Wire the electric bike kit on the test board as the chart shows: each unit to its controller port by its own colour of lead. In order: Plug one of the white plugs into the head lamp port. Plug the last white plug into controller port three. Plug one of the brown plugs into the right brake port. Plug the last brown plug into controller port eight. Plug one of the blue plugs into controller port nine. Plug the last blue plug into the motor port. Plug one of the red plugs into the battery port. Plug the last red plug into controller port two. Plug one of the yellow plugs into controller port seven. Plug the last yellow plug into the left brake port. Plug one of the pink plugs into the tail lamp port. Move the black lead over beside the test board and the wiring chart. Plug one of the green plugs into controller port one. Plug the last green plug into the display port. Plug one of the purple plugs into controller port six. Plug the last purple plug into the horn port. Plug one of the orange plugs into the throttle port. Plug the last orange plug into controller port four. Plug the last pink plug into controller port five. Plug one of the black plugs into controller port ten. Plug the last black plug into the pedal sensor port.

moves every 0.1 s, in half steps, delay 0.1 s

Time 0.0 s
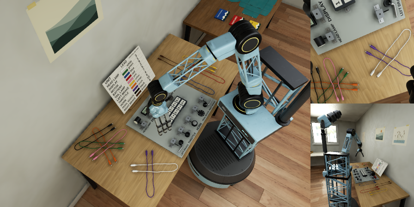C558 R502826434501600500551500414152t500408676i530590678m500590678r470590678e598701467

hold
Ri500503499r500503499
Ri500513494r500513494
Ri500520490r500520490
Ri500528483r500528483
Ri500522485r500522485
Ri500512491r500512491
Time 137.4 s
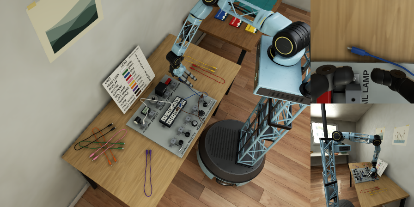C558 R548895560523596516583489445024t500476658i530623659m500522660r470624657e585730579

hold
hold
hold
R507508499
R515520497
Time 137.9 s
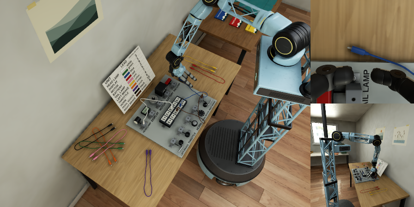C558 R548895560523596516583489445024t500476658i530623659m500522660r470624657e585730579

R522532496500502500500
R523538494
R519536494
R511530497502500501500
R503524499
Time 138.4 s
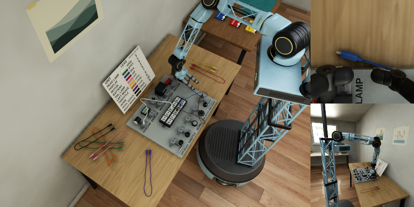C558 R553903559523596515582489444024t500476658i530623659m500522660r470624657e585736578

R502518501
R505512507
R514510512
R522512518
R528514524
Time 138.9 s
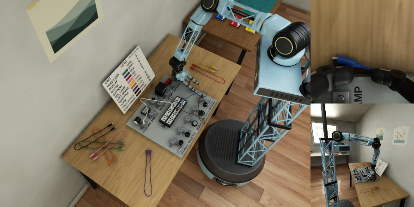C558 R555908560523596516582490444023t500476658i530623659m500522660r470624657e586739578

R534510529
R538506531
R535500532r500499501
R533500528r500500499
R526500523
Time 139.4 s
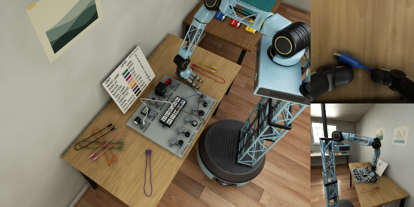C558 R563910567523596516582490444023t500476658i530623659m500522660r470624657e591739582

R518498516r500502498
R511498510r500503497
Rr500503497
Rr500505496
Rr500503497
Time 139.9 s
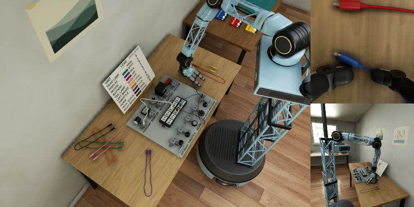C558 R568909571523596516582490444023t500476658i530623659m500522660r470621661e594738584

hold
R500496500r500504496
R500480500
R500460500501494498500r500505496
R502438496507476495500r500505496
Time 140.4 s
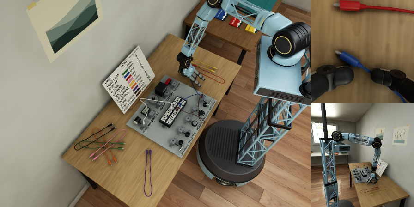C558 R568908571523596516582490444023t500476658i530623659m500522660r470621661e594736585

R502426492515458492500e456428472
R503424490522446489500r500501499
R505426491526440489500r500501499
R509432491529436492500
R512448490530436495500e446466447
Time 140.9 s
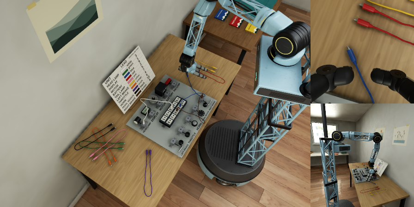C558 R569889570519591538597489478023t500476658i530623659m500522660r470623658e582718577

R516494490529436497500e452526450
R516540490529438501500
R515562490527440505500
R509558491523446508500
R508546493517460507500
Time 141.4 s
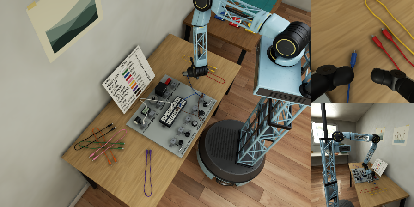C558 R571890569489578562594487532023t500476658i530623659m500522660r470623658e570726564

R506530497511474506500
R504516500507488504500
R503506499503496504500
hold
R500500500500500500500
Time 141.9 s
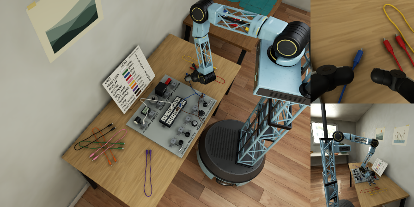C558 R572896568473572564585487551023t500476658i530623659m500522660r470623658e568739559

R498504504500504500500
R490512511500516500500
R483524520500530500500
R474534527501540498500
R474540529501544498500
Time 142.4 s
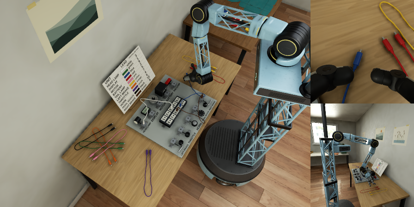C558 R570899570480571567591487540023t500476658i530623659m500522660r470623658e568741560

R482538518498530499500
R491532509498514499500
R499524502
R500516500
R500508500
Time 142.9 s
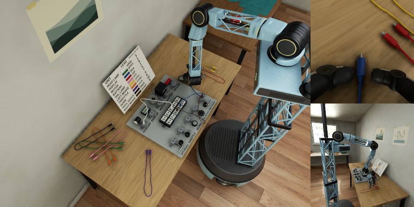C558 R567908575497571570597486519023t500476658i530623659m500522660r470623658e570748560

hold
R501504498500500500500
Rt500499501
Rt500501501i500502498m500498500
R503502499t500503501m500495500
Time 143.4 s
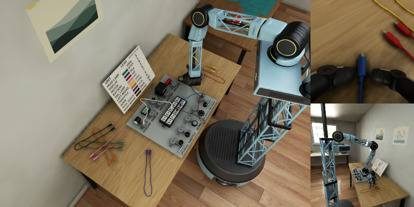C558 R567909575496571570597487519022t500477657i530623659m500522660r470623658e570749560

Rt500503501m500495500
Rt500504501m500495500
Rm500495500
Rt500503501m500495500
Rt500503500m500495500
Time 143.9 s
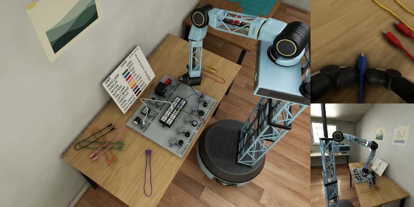C558 R567909575496571570597487519011t500481658i530622660m500515660r470623658e570749560

Rt500504500m500495500
Rt500504500m500495500
Rt500499500m500499500
Rt500505497i500501499m500490494r500499500
Rt500511493i500497502m500481487r500496504
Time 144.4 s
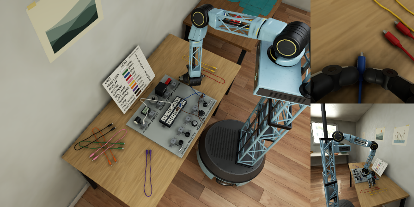C558 R567909575496571570597487519006t500483658i530622660m500512661r470623658e570749560

R500498500t500515491i500493505m500476483r500493506
R500484500i500492506r500491507
R500464500t500516490i500495504m500475483r500491507
R500442500t500515491i500498501m500477485r500492506
R502430501t500511494i500498501m500482489r500493505
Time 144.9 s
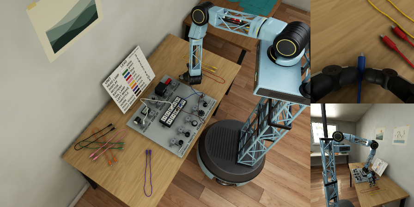C558 R567904575496571570597486519005t500483658i530608670m500511661r470613667e570745560

R502438501t500509495m500486492
R500456500t500510494m500483490r500497502
R500478500t500512493i500504497m500481488
R500492500t500508495m500486492
Rm500487492
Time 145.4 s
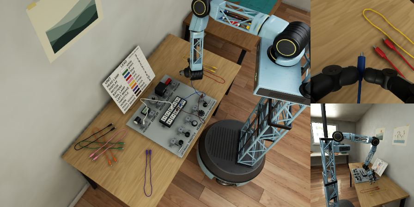C558 R567892575496571570597487519005t500483658i530602674m500511661r470607671e569732563

hold
R498496499498498499500r500501499
R495482493494490499500
R489462487488478498500
R482438479479466496500
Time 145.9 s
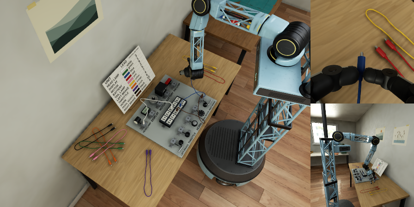C558 R565888573491575566595487527005t500483658i530601675m500511661r470603673e570726564

R476422472474458493500t500509495i500507496m500485491e525380526
R476414469472454488500t500511494m500482489e540374532
R474414468473452486500t500513493m500480487e539368520
R473414470474452484500t500514491m500478485
R469414468475452483500t500516490m500476483
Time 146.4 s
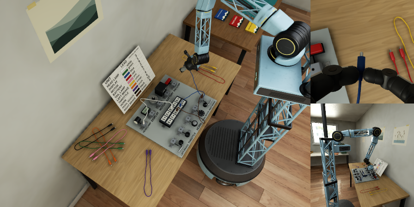C558 R559869565478588543577489562005t500483659i530606671m500511661r470603674e576700568

R467416467477452479500t500516489m500475482
R468418465479450475500
R463418463480448474500
R460436459483454476500
R460460459487462477500
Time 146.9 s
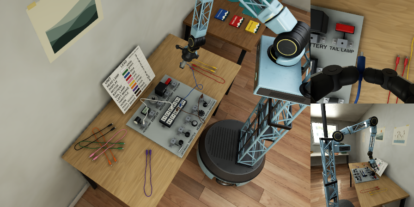C558 R550846555484598515536492593005t500483659i530607671m500511661r470603674e574663548

R463478458491466479500
R460480459492466480500
R460488456495468479500e446500379
R457494453498468478500e448512383
R458500451499468479500e457518396
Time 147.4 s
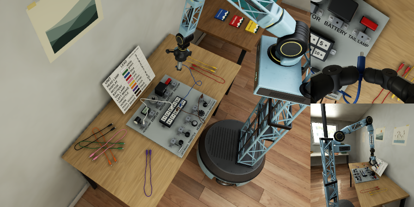C558 R541842545498600506508494600005t500483659i530607671m500511661r470603674e564660524

R456502446500464478500t500516490m500476484e461526403
R448506435502456474500t500513491m500479486r500504497e462534401
R437510426505448469500m500480487e459548393
R440526426509444466500t500514490m500478485r500505497
R445540428512444468500t500516489m500475483
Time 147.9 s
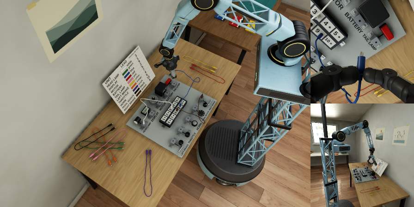C558 R527843528519598510467496594005t500483659i530607671m500511661r470601674e553668498

R452554432516442470500
R456562434519440472500
R458568433523440474500
R460570434526438475500
R462572435529438479500
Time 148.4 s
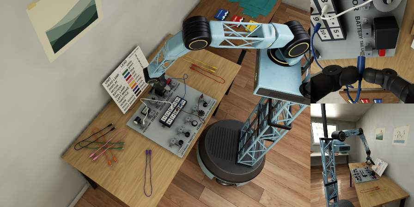C558 R515858512532586540422500563005t500483659i530607671m500511661r470607671e544694465

R464578439530440482500e526628373
R472596449526450489500
R480610465520464492500e510628476
R495598493511480497500e499598520
R503574520e498566526
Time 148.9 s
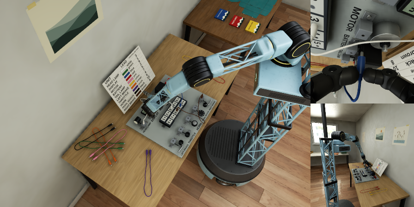C558 R506881499520570569403503525005t500483659i530607671m500511661r470607671e548728440

R515544528t500517489m500474482e500532513
R516516526e496506512
R509502518
R503500508t500514491m500478486
Rt500511493i500499501m500483490r500498501
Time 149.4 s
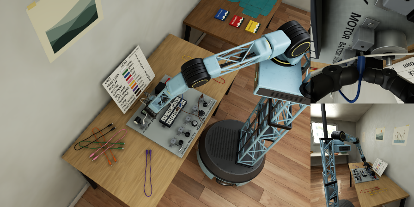C558 R508889505518570569403502523005t500483659i530607671m500511661r470607671e547737445

Rt500509495m500486492r500499501
Ri500500499
R501504503505498498500r500499500
R501510503513498498500i500499500r500500499
R501514498515500497500t500510494i500494503m500485491r500499500
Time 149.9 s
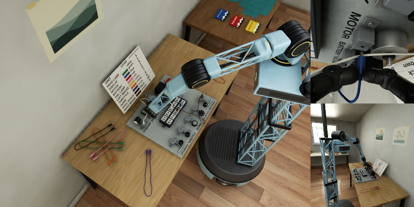C558 R509889506518568571403503522005t500483659i530605671m500511661r470605672e547738444

R501512498513500498500t500509495i500493504m500486492r500496502
R499512502i500494503r500493504
R501512503503500499500i500496502r500494503
R500514500
R501518498t500510494i500497501r500497501
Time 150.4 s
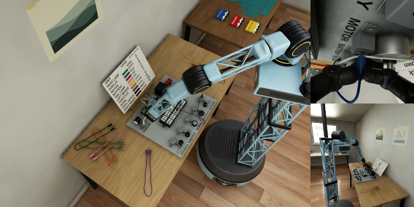C558 R508892506519562576403502523005t500483659i530598675m500511661r470599675e550747443

R503522499t500511493m500483490r500497501
R502524501t500513492i500498501m500480488r500497501
R502518501t500514491m500478486
R502512501t500516490m500476484
Rt500517489m500474482
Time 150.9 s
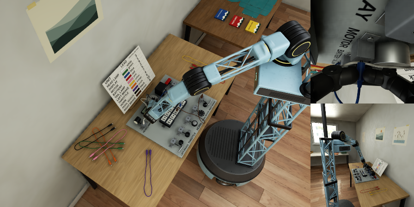C558 R508896505519562576403503523005t500483659i530595676m500511661r470595676e551751443

hold
Rt500518489
Rt500517489
R502504501497500501500t500512492i500509495m500483488r500509496
R501500503492500503500t500502497i500517491m500498496r500517491
R503492506476500508500t500495498i500527482m500508499r500526483
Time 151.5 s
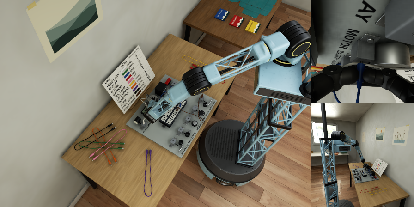C558 R508896505519563575403502523005t500483659i530599674m500511661r470599674e550751443

R503484511462500512500t500494499i500521485m500510500r500521485
R503476515455500513500t500493500i500511491m500510501r500514489
R505476512455500513500i500505495m500504500
R503484508471502508500t500498500m500501500
Rt500501500i500502498
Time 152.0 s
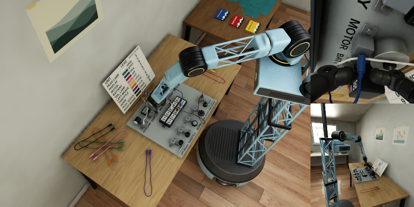C558 R509892508511586551402499522021t500477658i530623658m500521660r470624657e544728454

R501500498
hold
hold
hold
R501500503
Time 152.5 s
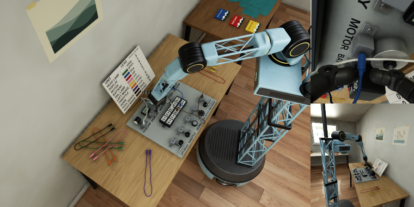C558 R509892508511587549403500523019t500478658i530625657m500521660r470624657e543725457

hold
hold
hold
R501500498t500503500m500496500
R500500496t500504500m500495500
